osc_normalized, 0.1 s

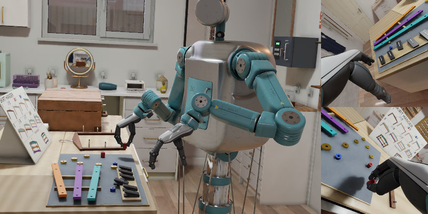R 352 -205 70, 0 0 -100, 91 -42 0, 10, tips 15 33 124, 23 56 125, 6 59 125. L 380 291 125, 0 0 -100, -100 0 0, 96, tips 15 12 123, 21 -106 124, 4 -106 125. Base. Camera 1002 1556 530, -41 -90 -15, -91 41 5

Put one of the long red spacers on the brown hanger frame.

[-0.001, 0.002, 0.026, 0.000, 0.000, 0.000, 1.00, -0.010, 0.001, 0.004, 0.000, 0.000, 0.000, 0.000, 0.000, 0.000, 0.000, 0.000, 0.000, 0.000, 0.000, 0.000, -1.00, 0.000, 0.000, 0.000, 0.000, 0.000, 0.000, 0.000, 0.000, 0.000, 0.000, 0.000, 0.000]
